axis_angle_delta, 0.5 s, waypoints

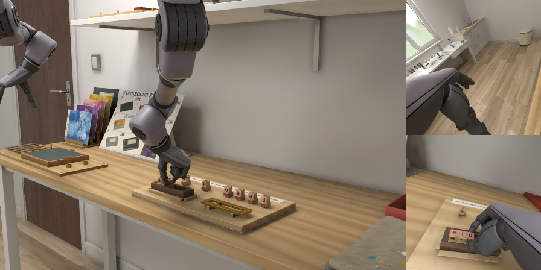R 229 -270 61, 30 10 -95, 25 -97 -2, 3, tips 15 34 125, 22 61 126, 5 44 68, -12 41 60, -27 38 55. L 578 177 257, 16 -2 -99, -1 -100 2, 96, tips 15 12 123, 26 -105 124, 5 -106 125, -16 -106 122, -40 -102 103. Camera -960 -29 406, 95 -27 -17, -27 -96 0

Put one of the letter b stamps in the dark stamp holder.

right position: 0.0 0.0 -0.1; rotation: -0.33 -0.94 -0.13 0.4; gripper: 0.6; thumb: 0.0 -0.2 0.0; index: 0.0 0.2 0.0; middle: 0.0 0.0 0.0; ring: 0.0 0.0 0.1; little: 0.0 0.0 0.0
